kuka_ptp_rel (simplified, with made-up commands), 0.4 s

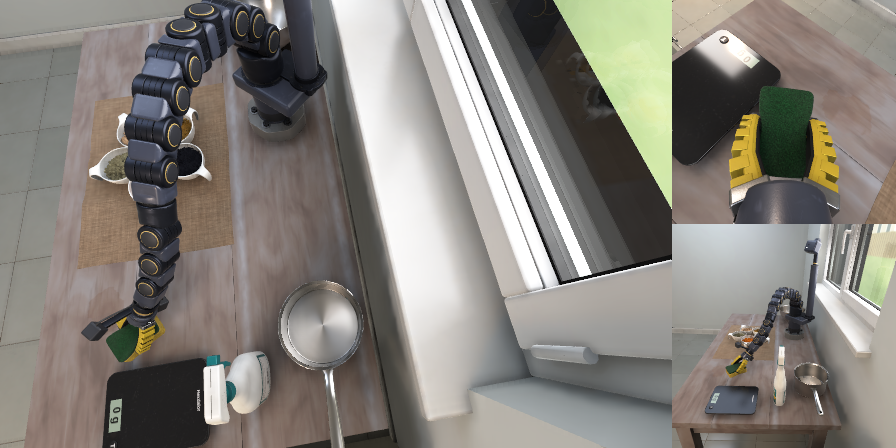R joints -12 25 -7 15 94 -8 113, 639 148 84, 74 -12 -66, -16 -99 0, 48. Camera 389 504 775, -26 -21 -94, -58 81 -2

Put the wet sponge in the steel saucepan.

PTP_REL {A1 -0.13, A2 -0.09, A3 -0.03, A4 0.07, A5 0.12, A6 -0.02, A7 0.06}
GRIP(44.5)
